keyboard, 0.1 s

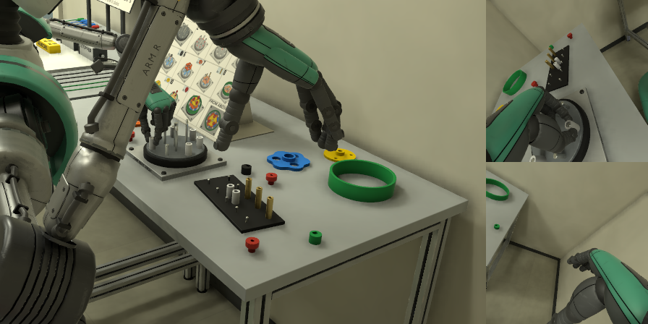R 51 256 635, 0 100 0, 95 0 32, 96, tips 15 -12 123, 21 106 124, 4 106 125, -13 107 122, -28 104 102. L -175 558 1332, 2 100 -4, -76 4 65, 3, tips 16 -34 124, 16 -59 126, 7 -45 63, -10 -43 56, -22 -42 50. Base. Camera 1469, 3 41 91, 100 -7 0

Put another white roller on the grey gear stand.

L> x3 thumb 0 5 2 index -1 -5 2
